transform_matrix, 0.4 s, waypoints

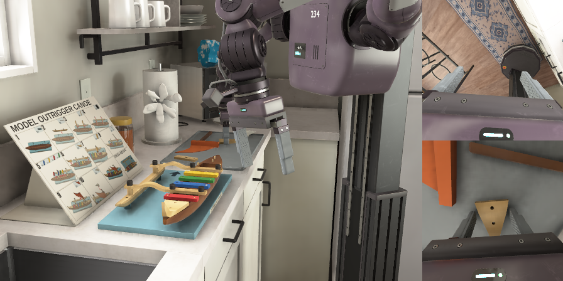R 107 -640 17, 0 0 -100, -33 -94 0, 64. L 426 347 233, -18 12 -98, 19 -97 -16, 110. Base. Camera 803 1086 487, -33 -91 -25, -94 34 0
right matrix: 0.944 -0.329 0.000 0.107 -0.329 -0.944 -0.002 -0.640 0.001 0.002 -1.000 0.017; gripper: 0.064
left matrix: 0.964 0.194 -0.183 0.426 0.218 -0.968 0.123 0.347 -0.153 -0.159 -0.975 0.233; gripper: 0.110
base: 0.000 0.000 0.000

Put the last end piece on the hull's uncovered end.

right matrix: 0.944 -0.329 0.003 0.107 -0.329 -0.944 -0.003 -0.640 0.003 0.002 -1.000 0.018; gripper: 0.061
left matrix: 0.964 0.194 -0.183 0.426 0.218 -0.968 0.123 0.348 -0.153 -0.158 -0.975 0.233
